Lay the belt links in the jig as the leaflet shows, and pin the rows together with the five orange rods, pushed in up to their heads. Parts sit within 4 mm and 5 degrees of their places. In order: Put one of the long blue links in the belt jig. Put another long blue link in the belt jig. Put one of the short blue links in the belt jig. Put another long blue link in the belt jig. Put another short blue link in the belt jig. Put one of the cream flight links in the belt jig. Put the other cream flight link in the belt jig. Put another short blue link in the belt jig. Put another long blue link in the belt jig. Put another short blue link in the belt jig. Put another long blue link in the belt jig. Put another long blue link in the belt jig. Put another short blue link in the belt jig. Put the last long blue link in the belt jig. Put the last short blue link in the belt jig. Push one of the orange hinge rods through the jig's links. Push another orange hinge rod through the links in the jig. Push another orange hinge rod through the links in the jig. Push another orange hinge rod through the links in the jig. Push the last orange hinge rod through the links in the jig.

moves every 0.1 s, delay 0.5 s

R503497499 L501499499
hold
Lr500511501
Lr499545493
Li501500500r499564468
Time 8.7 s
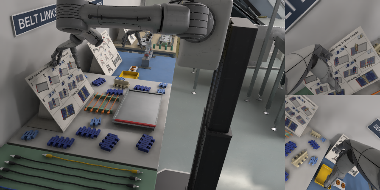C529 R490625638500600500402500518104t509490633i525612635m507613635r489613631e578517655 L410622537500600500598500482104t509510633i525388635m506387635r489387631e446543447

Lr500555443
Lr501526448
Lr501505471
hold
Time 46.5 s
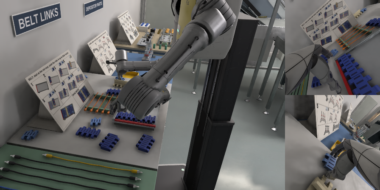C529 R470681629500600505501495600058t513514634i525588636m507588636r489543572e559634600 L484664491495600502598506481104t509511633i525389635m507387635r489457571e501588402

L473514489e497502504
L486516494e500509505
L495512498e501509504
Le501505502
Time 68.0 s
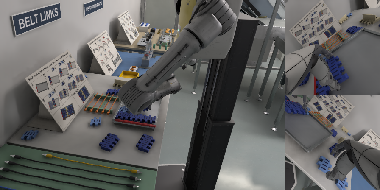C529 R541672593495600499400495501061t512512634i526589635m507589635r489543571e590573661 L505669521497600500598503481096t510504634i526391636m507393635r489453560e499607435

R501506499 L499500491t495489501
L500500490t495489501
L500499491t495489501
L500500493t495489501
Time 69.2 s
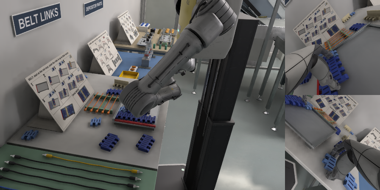C529 R541681591496600500400496500061t512512634i526589635m507589635r489543571e590580657 L504671515492600501598508482096t510505634i526392636m508393636r489453560e501607430

Rt500502500i500498500m499498500 Lt497491501m500505500
Rt501505500i500495500m499495500 Lt499497500m500502500
Lt500501500m500499500
Rt501505500i500495500m500495500
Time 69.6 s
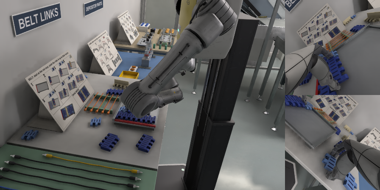C529 R541681591496600500400496500061t512512634i526589635m507589635r489543571e590580657 L504672515486599502597514482096t510505633i526393636m507393636r489453560e502608431

Rt501504500i500495500m500495500 Lm500499500
Rm500495500 Lt500500501m500498500
Rt500499500i500495500m500495500 Lt500501500m500496500
Rt500502500i499500500m500499499 Lt500501500i500498499
Rt500508499i499499500m500498499r500501498 Li500496499
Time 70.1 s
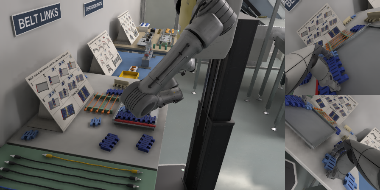C529 R541681591496600500400496500052t513517634i526585635m506585635r489543571e590580657 L504672515486599502597514482098t509507633i526393637m507393636r489453560e502608431

Rt501514499i499498500m500497499r500500497 Li500495499
Rt501512499i500496500r500500497 Li500495498
Rt501511498i500493499m500493498r500500497 Lt500501500i500497499m500499500r500501502
Rt500511498m500492498r500500497 Li500497499r500502505
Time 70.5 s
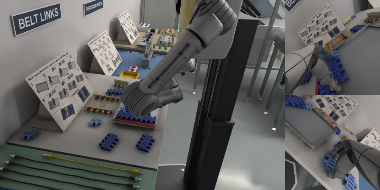C529 R541681591496600500400496500048t513517634i526580635m506580636r489543571e590580657 L504672515486599502597514482100t509508633i526396637m507389636r489453560e502608431

Rt500511498r500500497 Lt500501500r500501506
Rt500512498r500501497 Li500498500r500501506
Rt500512498r500501497 Lr500501505
Rt500512498r500501497 Li500499500r500502504
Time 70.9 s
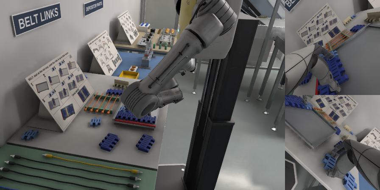C529 R541681591496600500400496500045t514520634i526582636m507582636r489543568e590580657 L504672515486599502597514482103t509510633i526391636m507389636r489453561e502608431

Rt500512498r500501497 Lm499499500r500501503
Rt500512498
Rt500512498m500494499r500501498
Rt500512498r500501499
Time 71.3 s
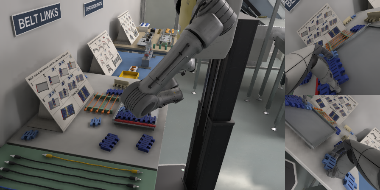C529 R541681591496600500400496500045t513520634i526581635m507581635r489544564e590580657 L504672515486599502597514482104t509511633i526389635m507388636r489455568e502608431

Rt500512498
Rt500512498
Rt500512498
Rt500512498
Rt500512498
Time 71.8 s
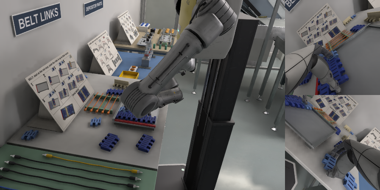C529 R541681591496600500400496500045t514520634i526581635m507581635r489546560e590580657 L504672515486599502597514482104t509510633i526388635m506387636r489456571e502608431

R501498499t500512498
R501490499t500512498
R501482499t500512498 L501498498
R501476499t500512498 L500492497
R500475495t500512498 L499487495
R497480484500501500500t500512498 L495484486e492487487
R495486471500502500500t500512498e506521488 L489484476500500498500
R491491455500503500500t500512498e511542474 L482483463500500495500
R488494442500504500500t500512498e514558458 L478482455499500492500
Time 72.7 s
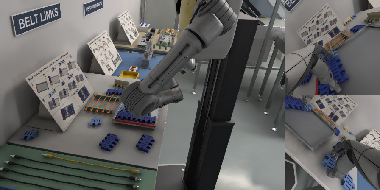C529 R541677591496600500400496500045t514520634i526581635m507581636r489546560e590578658 L504672515486599502597514482104t509510633i526388635m506387636r489456571e502608430

R487496435500506500500t500512498e514566444 L478483454499501492500
R486496432500506501500t500512498e510566434 L480484458499501493500
R486496431500506501500t500512498e505561427 L485487468500500495500
R486496432500505500500t500512498e500554423 L490490478
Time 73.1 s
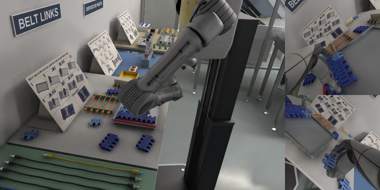C529 R539669585496600500400496502045t514520634i526581635m507581636r489546560e592579657 L501666509487599502598513482104t509510633i526388635m506387636r489456571e499603424

R486497434500505500500t500512498e495545422 L495495489
R487498437500505500500t500512498e492535426
R488500446t500512498e490524438
R491502457t500512498e490515454
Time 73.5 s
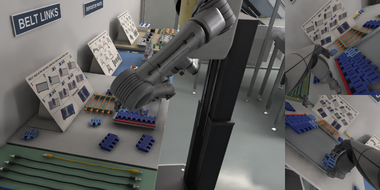C529 R533667559496600500401496509045t514520634i526581635m507581636r489546560e597605636 L492659491498600500598503481104t509510633i526388635m506387636r489456571e496584405

R495504472499500500500t500512498e492509472
R498505485t500512498
R499504494t500512498
Rt500512498
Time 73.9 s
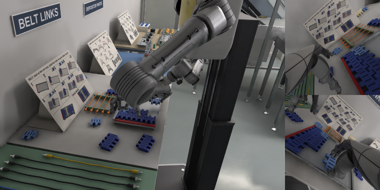C529 R527666531495600501402495517045t514520634i526581635m507581636r489546560e595625603 L489657485500600501598500482104t509510633i526388635m506387636r489456571e497577399

Rt500512498 L501499501
Rt500512498
Rt500512498
Rt500512498
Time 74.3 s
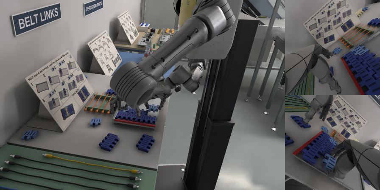C529 R523668517495600501402495518045t514520634i526581635m507581636r489546560e592629589 L489657485500600501598500482104t509510633i526388635m506387636r489456571e497577399

Rt500512498
Rt500512498
Rt500512498
Rt500512498
R501499502t500512498
R501500503t500512498 L501499502
Rt500512498
Rt500512498
Rt500512498
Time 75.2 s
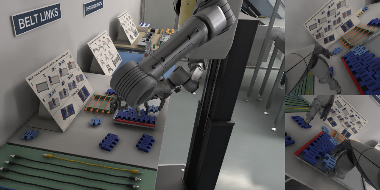C529 R523669517495600501402495518045t514520634i526581635m507581636r489546560e592629589 L489657485500600501598500482104t509510633i526388635m506387636r489456571e497577399

Rt500512498
R501500500500501499500t500512498
R501502499501501499500t500512498
R500503498501501499500t500512498
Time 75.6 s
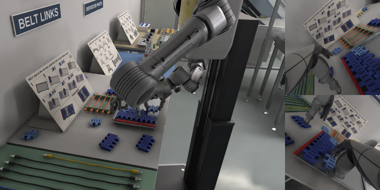C529 R523669518495600501402495518045t514520634i526581635m507581636r489546560e592629589 L489657486500600501598500482104t509510633i526388635m506387636r489456571e497578400

R499503496t500512498
R499502495t500512498
R499501494t500512498
R500500493t500512498
R500500492t500512498
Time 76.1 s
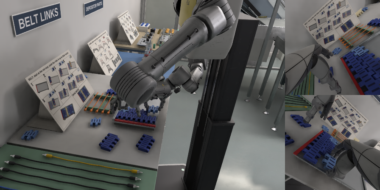C529 R523670517497600502402496519045t514520634i526581635m507581636r489546560e592629588 L489657486500600501598500482104t509510633i526388635m506387636r489456571e497578400

R499500492t500512498
R499500493t500512498
R501501496501500502500t500512498
R503502498501500507500t500512498
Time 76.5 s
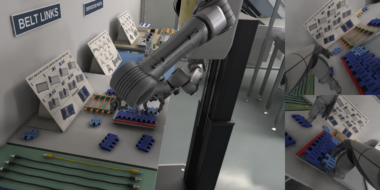C529 R522670514497600502402497519045t514520634i526581635m507581636r489546560e591630585 L489657486500600501598500482104t509510633i526388635m506387636r489456571e497578400

R503503500501500511500t500512498
R504503501502500512500t500512498e495501509
R503502501501500509500t500512498
Rt500512498
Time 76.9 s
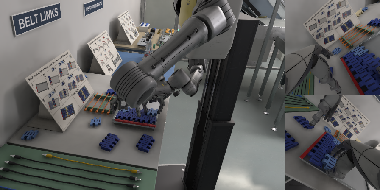C529 R522670511497600502402496519045t514520634i526581635m507581635r489546560e590631582 L489657486500600501598500482104t509510633i526388635m506387636r489456571e497578400

Rt500512498
Rt500512498
Rt500512498
Rt500512498
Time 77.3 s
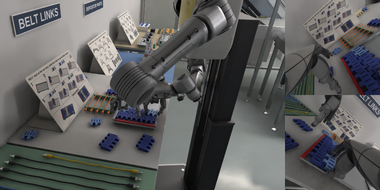C529 R522672511481598505404480519045t514520634i526581635m507581636r489546560e589631585 L489657486500600501598501482104t509510633i526388635m506387636r489456571e497578400

Rt500506499i500497499m500497499
Rt500499500i500499500m500499500
Ri500501500m500501500
hold
Rt500500499i500502500m500502500
Rt500499500
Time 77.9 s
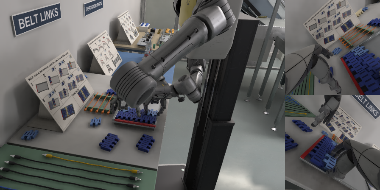C529 R522672511480598505404480519045t514520634i526581635m507581636r489546560e589631585 L489657486500600501598501482104t509510633i526388635m506387636r489456571e497578400

Rt499495500i500505500m500505500
Rt499494500i500506500m500507500r500498505
Rt499496500r500499506
Rm500503500r500499506
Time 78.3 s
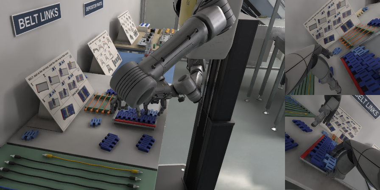C529 R522672511480598505404480519049t513518634i526582635m507582636r489546560e589631585 L489657486500600501598500482104t509510633i526388635m506387636r489456571e497578400

Rr500499506
Rr500499505
R501496502 L501500501499506500500
R500490503 L501499501499517500500
